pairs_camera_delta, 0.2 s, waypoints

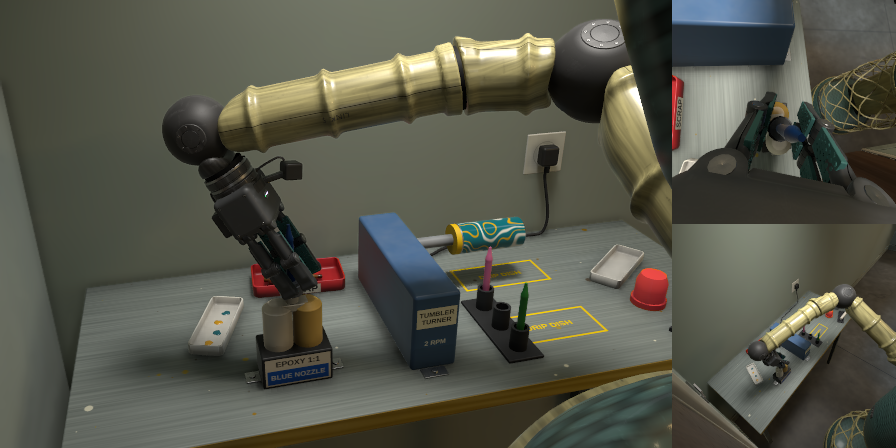R -53 67 904, 52 80 31, -10 42 -90, 31. Camera 613, -1 -90 -43

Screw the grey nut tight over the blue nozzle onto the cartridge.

position x=-2 y=+4 z=-3 rotation rx=+0.8 ry=+24.9 rz=+11.6 grip=-9
